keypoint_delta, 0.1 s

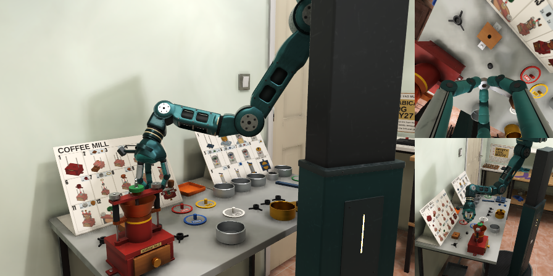R -177 336 966, 1 100 0, 61 0 79, 15, tips 0 -15 152, 14 8 151, -14 8 151. Base. Camera 481, 0 18 98, 100 2 0

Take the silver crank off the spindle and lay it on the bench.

R502546533509500511490500488t500520489i476485483m525485483 B500500500
